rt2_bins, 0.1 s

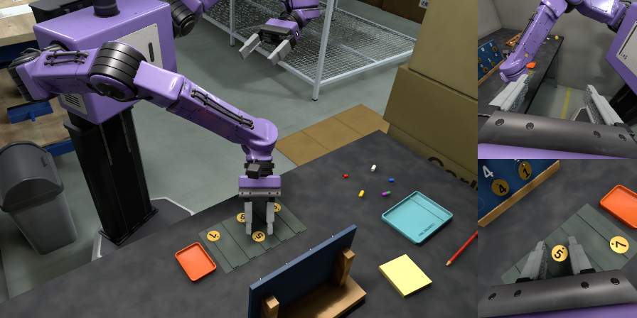R 643 -157 885, 39 -56 -73, -83 -56 0, 38. L 440 143 1139, -14 -92 -37, -97 21 -14, 94. Camera 904 -635 1554, -42 63 -65, 83 56 1

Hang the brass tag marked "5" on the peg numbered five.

0 128 128 126 128 128 128 161 128 128 128 128 128 128 0
